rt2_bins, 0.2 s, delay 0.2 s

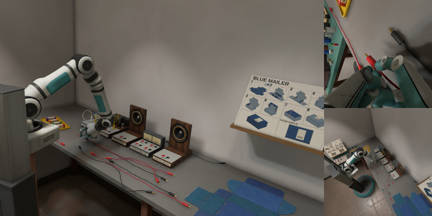R 523 9 54, 6 77 -64, -61 -48 -63, 22, tips 0 23 109, 7 -4 143, -16 -18 81, -7 6 143, -16 -5 147. Base. Camera -771 -934 787, 91 29 -30, 33 -94 9

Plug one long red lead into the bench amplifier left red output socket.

0 146 157 131 120 126 128 224 128 128 128 128 128 128 128 128 128 128 128 128 128 128 128 128 128 128
